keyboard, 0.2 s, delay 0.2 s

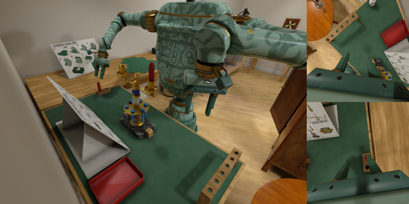R -350 394 911, -26 92 -30, -76 0 65, 51. L 143 264 365, 0 100 0, -99 0 12, 50. Base. Camera 546, 1 54 84, 100 -3 0

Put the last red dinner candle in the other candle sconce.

R> a4 f4 w6 e1
